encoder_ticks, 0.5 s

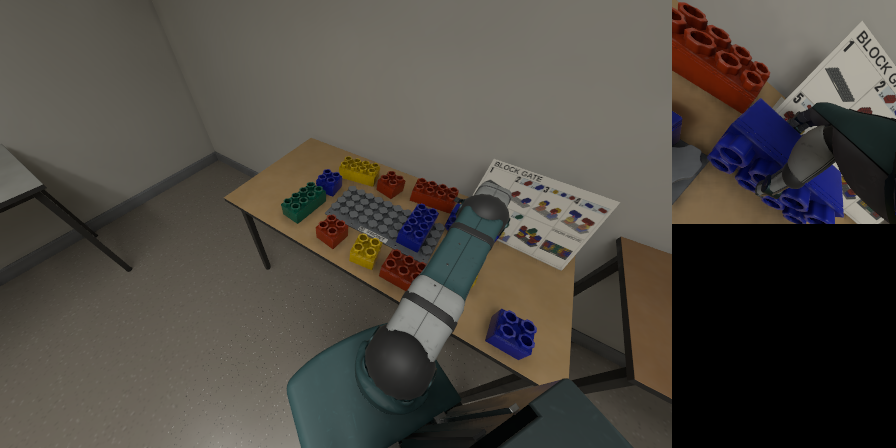R joints 63 71 54 18 0, 418 -669 87, 0 -1 -100, 46 -89 1, 82, tips 15 -3 124, 21 96 125, 4 92 125. Torso joints 627. Base. Camera 11 141 856, 60 -27 -75, -41 -91 0
2765,2852,2667,2249,2046,82,15,-3,124,21,96,125,4,92,125,627,0,0,2048

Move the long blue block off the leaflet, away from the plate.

2764,2852,2667,2249,2046,77,15,-3,124,21,96,125,4,83,125,627,0,0,2048
